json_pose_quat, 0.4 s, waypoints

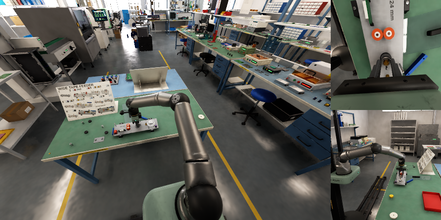R 619 232 854, 0 0 -100, 100 0 0, 27. Base. Camera 13 132 1566, 70 -16 -70, -22 -98 0
{"arm": {"position": [0.619, 0.232, 0.854], "rotation": [0.001, 0.707, 0.707, 0.001], "gripper": 0.027}, "base": [0.000, 0.000, 0.000]}

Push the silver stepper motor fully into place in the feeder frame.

{"arm": {"gripper": 0.000}}
